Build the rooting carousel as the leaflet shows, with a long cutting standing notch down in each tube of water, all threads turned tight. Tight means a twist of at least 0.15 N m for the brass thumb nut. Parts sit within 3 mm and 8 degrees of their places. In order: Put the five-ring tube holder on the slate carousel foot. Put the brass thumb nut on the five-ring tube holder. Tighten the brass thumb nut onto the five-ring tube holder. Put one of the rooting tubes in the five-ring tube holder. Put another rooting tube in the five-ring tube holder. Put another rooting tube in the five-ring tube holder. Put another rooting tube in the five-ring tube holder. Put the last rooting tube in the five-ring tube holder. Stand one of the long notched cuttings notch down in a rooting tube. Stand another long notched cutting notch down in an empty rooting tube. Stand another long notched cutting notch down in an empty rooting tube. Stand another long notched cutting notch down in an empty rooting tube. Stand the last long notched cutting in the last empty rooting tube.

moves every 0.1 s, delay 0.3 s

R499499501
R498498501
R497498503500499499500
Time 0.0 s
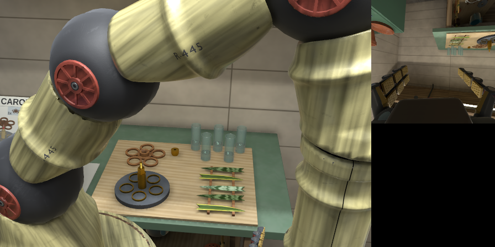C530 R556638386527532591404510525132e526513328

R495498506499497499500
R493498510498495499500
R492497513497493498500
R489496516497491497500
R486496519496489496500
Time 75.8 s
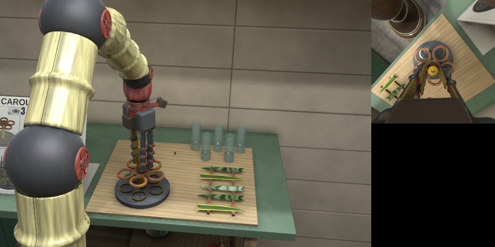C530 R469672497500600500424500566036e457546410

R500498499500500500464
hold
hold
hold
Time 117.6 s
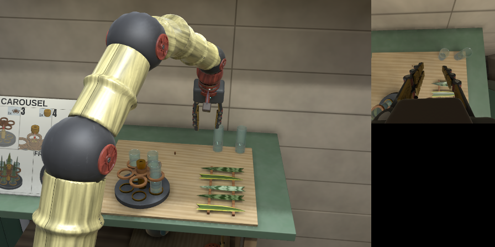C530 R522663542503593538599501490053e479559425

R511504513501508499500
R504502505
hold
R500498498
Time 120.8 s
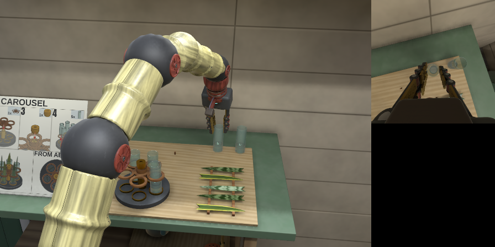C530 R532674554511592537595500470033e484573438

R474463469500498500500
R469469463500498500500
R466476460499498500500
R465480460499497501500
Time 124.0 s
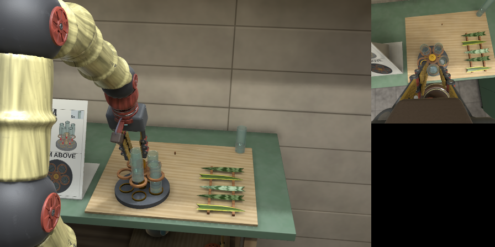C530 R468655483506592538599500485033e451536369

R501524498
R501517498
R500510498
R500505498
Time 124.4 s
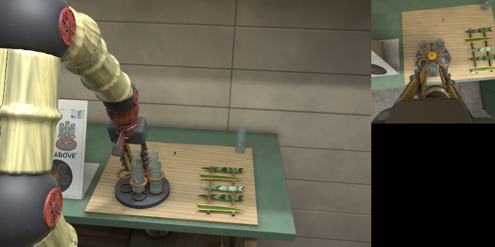C530 R468665484506592538599500485033e452537375

R500503499
hold
hold
hold
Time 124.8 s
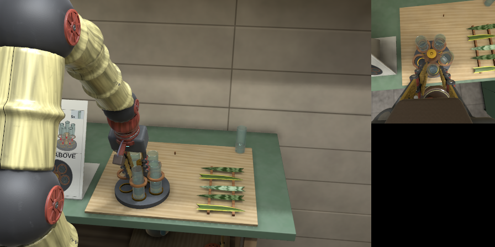C530 R468670483506592538599500485033e452539378

hold
hold
hold
R501498499
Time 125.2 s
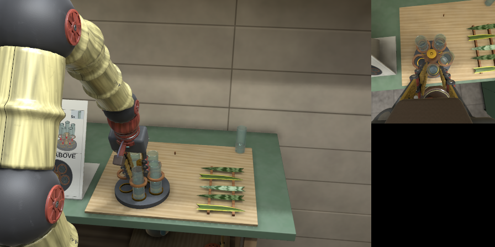C530 R468671484506592538599500485033e453539379

hold
hold
hold
R501499499501500500510
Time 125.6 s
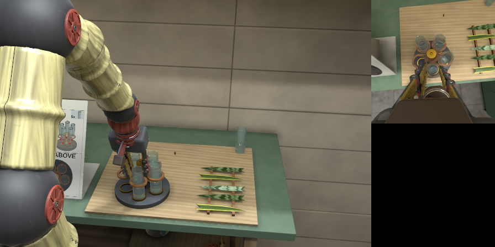C530 R468670484506592538599500485033e453539379

R501499499501500500507
hold
R500498499
hold
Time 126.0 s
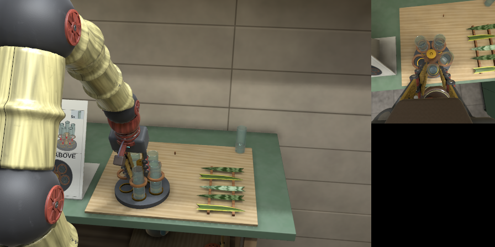C530 R468671484506592539599500485033e453539379

hold
R500493499
R500482499
R506474504500501500513
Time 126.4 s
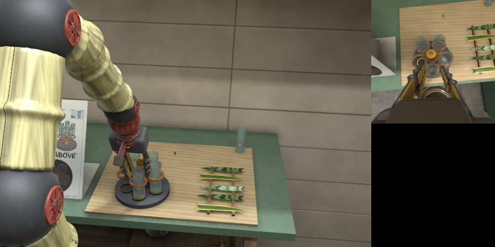C530 R468671484506592539599500485040e453539379

R515472511499502500500
R526478522499504500500
R535488531500505500500
R541497535500506500500
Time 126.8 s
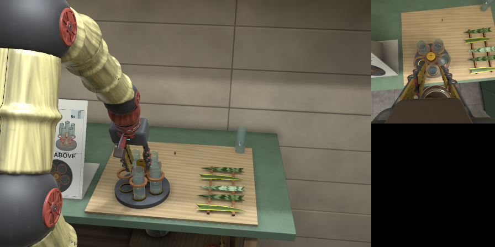C530 R470663484506592539599500484040e452538375

R543500535500506500500
R542501534501507499500
R542501534501507499500
R541501534501506499500
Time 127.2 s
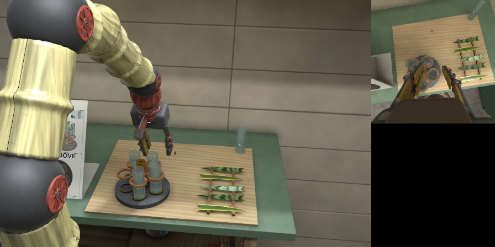C530 R484659497508592537597501477053e456539384

R541501535501506499500
R541502535501507499500
R541501535501507499500
R541501535501506499500
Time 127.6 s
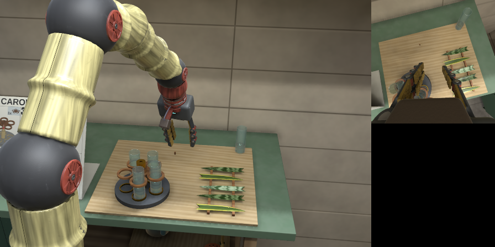C530 R502660511511592536595501469053e463543399

R541501534501506499500
R541501534501506499500
R541501535501506499500
R540501535501507499500
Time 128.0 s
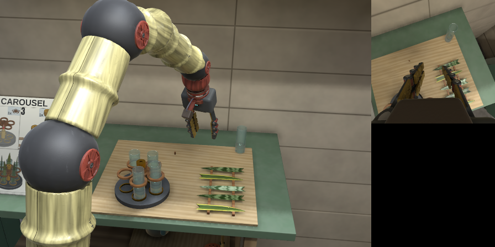C530 R519662526515593535592500461053e472551413

R540502535501507499500
R537502532501506499500
R533503528501505499500
R525504521501504499500
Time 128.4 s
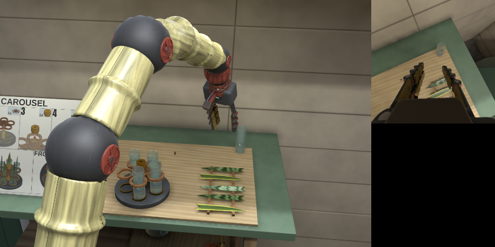C530 R537663540518593533588500452053e481561426

R518505514501503499500
R510503508
hold
hold
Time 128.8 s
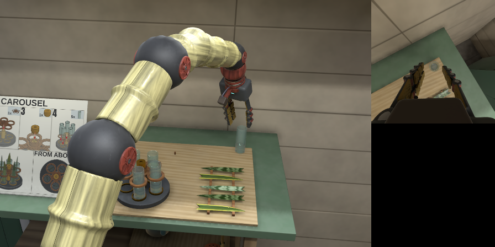C530 R550665551520593532585500447053e489574437

hold
hold
hold
hold
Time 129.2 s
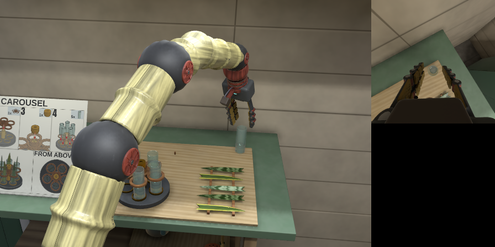C530 R551666552521592532584500446053e491577439

R499498499
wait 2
R499508498
R499518497
R499521497
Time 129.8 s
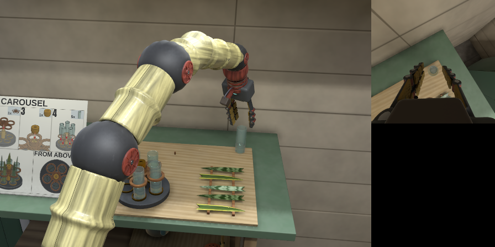C530 R551666553521592532584500446053e491577439

R499512498
R499504498
hold
hold
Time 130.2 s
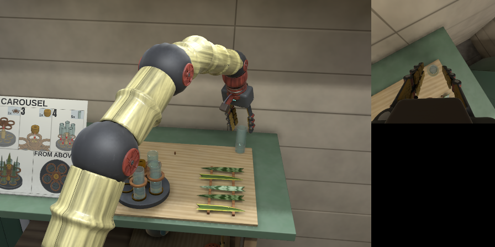C530 R551673552521592532584500446053e491579440

R499497498501500500460
R499498498501500500460
R499498498500500500460
hold
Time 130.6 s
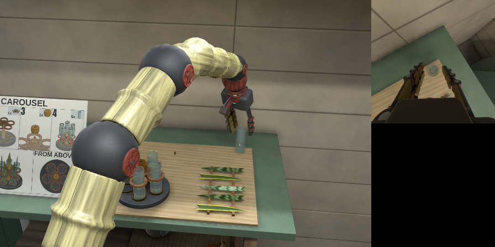C530 R551674552521592532584500446053e491579440

R499498499500500500460
R499498499500500500460
R500497499500500500465
hold
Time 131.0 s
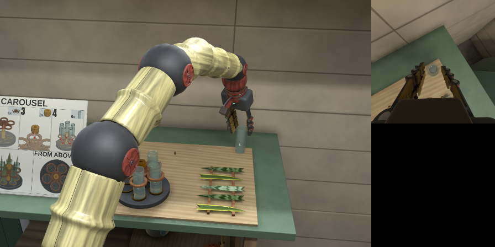C530 R551674552521592533584500446043e491579440

hold
R499498498
hold
hold
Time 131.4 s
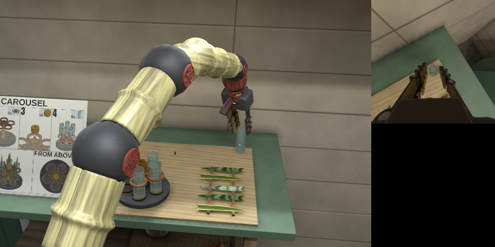C530 R551674552521592532584500446033e491579440

hold
hold
R498486498
R496474496500501500500
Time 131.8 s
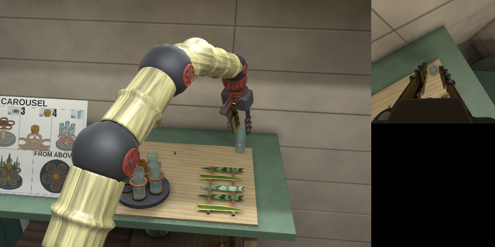C530 R551674552521592532584500446033e491579440

R487461490
R475460482500502500500
R464463476
R457471472500502500500
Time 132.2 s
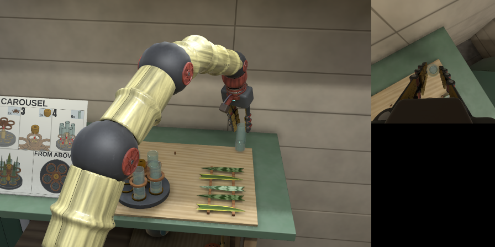C530 R551670552521592532584500446033e490577439

R455479470499502500500
R454483469499503500500
R453485468
R452486468499502501500
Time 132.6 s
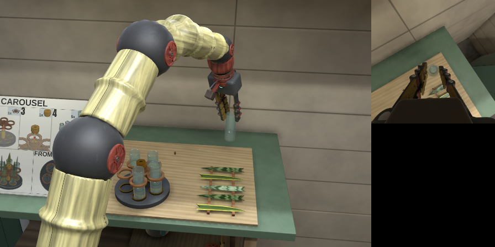C530 R538656544522592533583500444033e481562429

R452486468499502501500
R452485468499502501500
R452486468499502501500
R452486468499502500500
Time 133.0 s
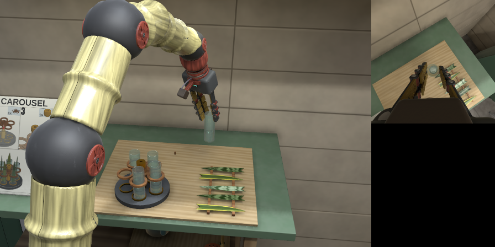C530 R519650532524592532581500441033e470551416

R452486468499503500500
R451486468
R452486468499502501500
R452486468499502501500
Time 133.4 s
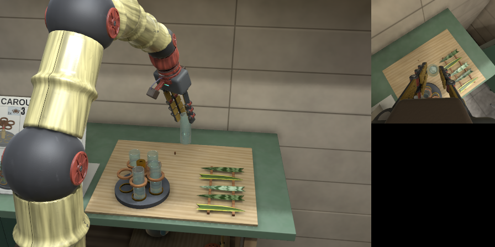C530 R499645519525592531579500439033e460543403

R452489468499502501500
R452494468499502501500
R455505470500502501500
R461515474500502501500
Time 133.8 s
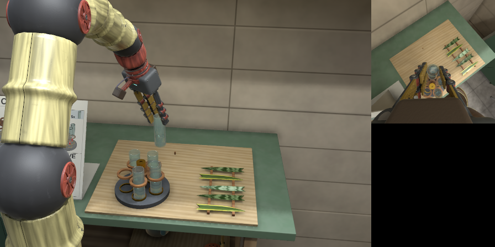C530 R480640507526592530577500436033e453538389

R472525481499502501500
R484528489
R494526495499501501500
R499518498
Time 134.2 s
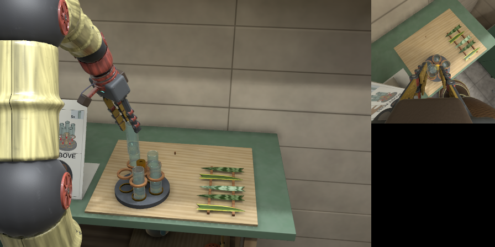C530 R461641496526592530575500434033e449537379

R500508498
hold
hold
hold
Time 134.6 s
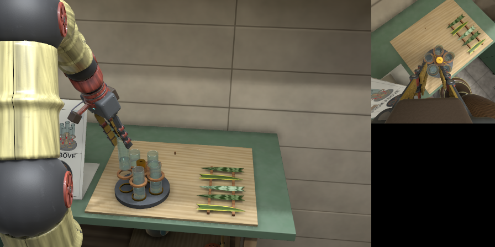C530 R457652493526592528574500433033e448538382

R501499500
hold
R502499500
R502499500
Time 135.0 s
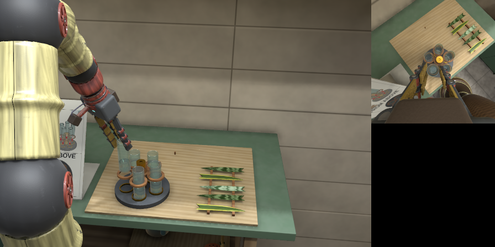C530 R457653493526592529574500433033e448538382

hold
hold
hold
R500500499
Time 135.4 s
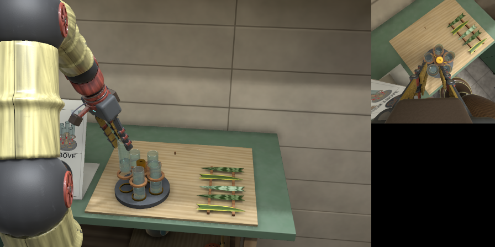C530 R457653493526592529574500433033e448538383

R500503499501500499500
R500508499
R500513499
R500519499
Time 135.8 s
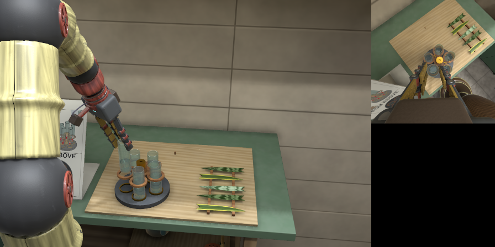C530 R457653493526592529574500433033e448538383

R500523499
R501532499
R503541500
R505541502
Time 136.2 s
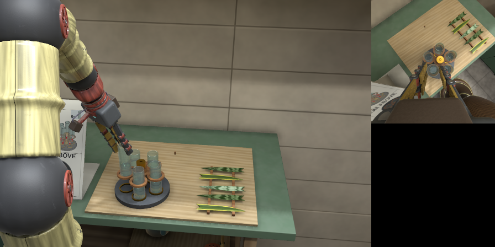C530 R457657493527592529574500433033e447539385

R504519502
R502502498
R502500496
hold
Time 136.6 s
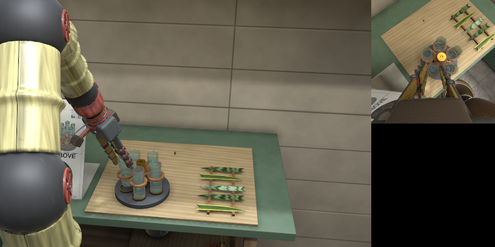C530 R456669494527592528574499433033e447543391

hold
hold
R501499499500500500510
R501499499500500500507
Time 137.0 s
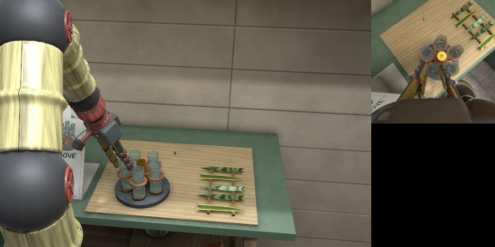C530 R457671493526592530574501433033e447543391

R501498499
hold
hold
hold
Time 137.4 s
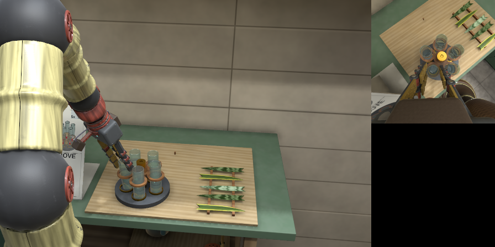C530 R457671494526592530574500433033e447543391

R501492499
R500481499
R505468500500503501481
R513459502499508503500
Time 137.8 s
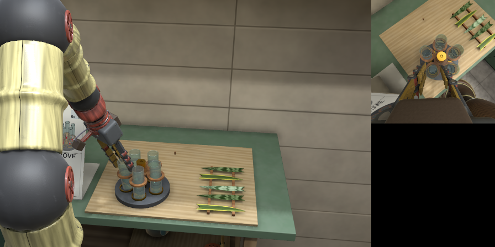C530 R457671493527592529574500433040e447543391

R528465505498513505500
R543482508498517506500
R554501510498519506500
R556511511498519506500
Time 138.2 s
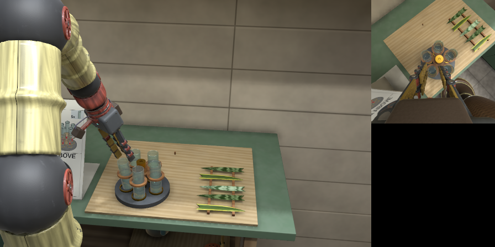C530 R459660494527592528571501429030e448540386

R556515510498519506500
R555517508499519506500
R554518507499519506500
R554518508499518506500
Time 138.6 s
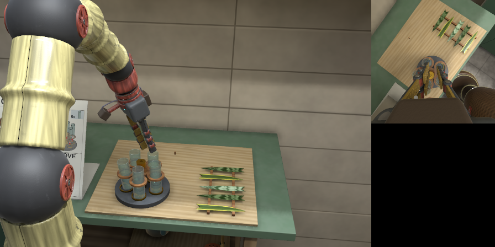C530 R478658497523595519551504414021e453541393

R554518509499518505500
R553518509499519505500
R553517509499519505500
R553517508498518506500
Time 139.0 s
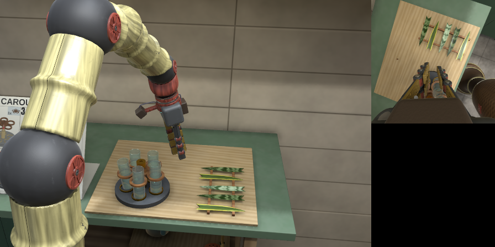C530 R501665501518598511526506404021e463547406

R552518508499518506500
R551520509499519505500
R547521508499518504500
R540522506499515504500
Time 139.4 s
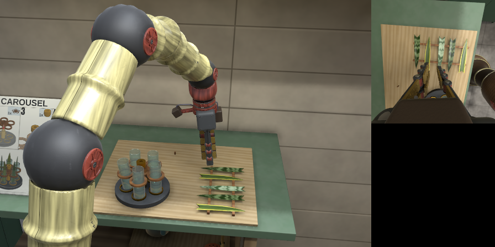C530 R523673504511599504500504400021e477555418

R530521504499512504500
R518518502500509503500
R508512501500506501500
hold
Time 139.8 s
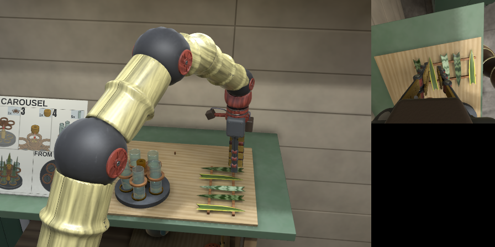C530 R543682508503600500475501403021e491568427

R499499499
hold
hold
hold
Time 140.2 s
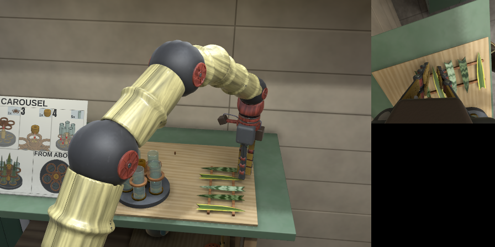C530 R548689509499600499466499406021e496574430

hold
R498497498
hold
R498497498
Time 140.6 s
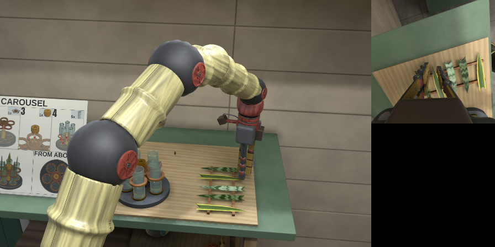C530 R549689509500600499466499406021e496574430

hold
hold
R499508499501499500500
R499517499501498500500
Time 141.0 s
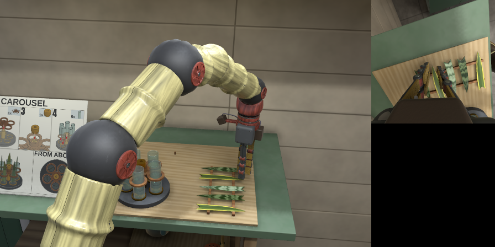C530 R548688508500600499466499406021e496573430

R499520499
R499512500
R499504499
hold
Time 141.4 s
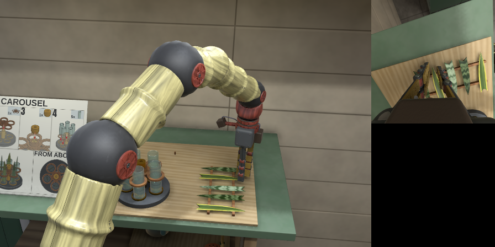C530 R548692508500600500467500406021e497575431

hold
R499501498499500500479
hold
hold
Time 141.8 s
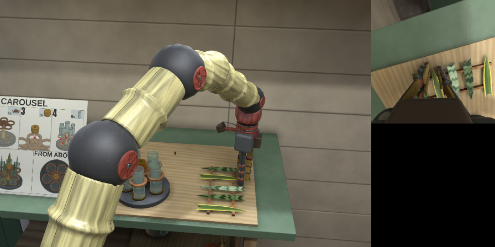C530 R548695509500600501467501405021e497576431

hold
hold
R498500497
hold
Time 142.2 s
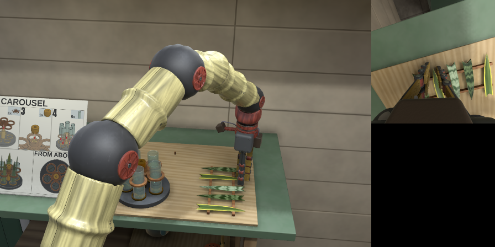C530 R548695509500600500467500405015e497576432

hold
hold
Re502500504
hold
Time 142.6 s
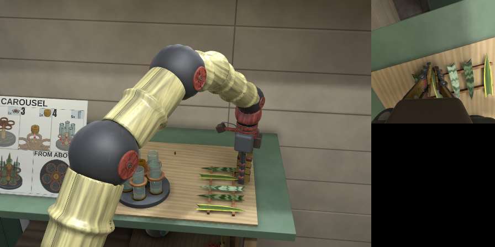C530 R548695509500600500467500405006e497576432

hold
hold
R499488498500500499500
R499474498500499497500
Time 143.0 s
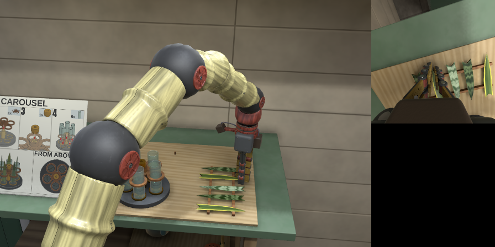C530 R548695509500600500467500405006e497576432

R500457499501498493500
R499447498500498489500
R496442498500498487500
R492441498500497486500
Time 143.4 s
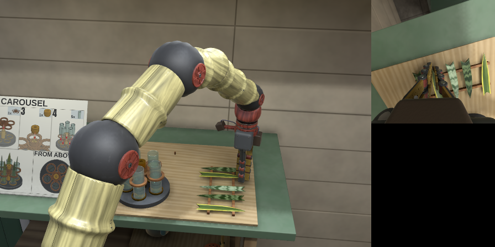C530 R548691509502600500468501405006e496573430

R484445495500497486500
R474449492500497485500
R463458489500497485500
R455466488500497486500
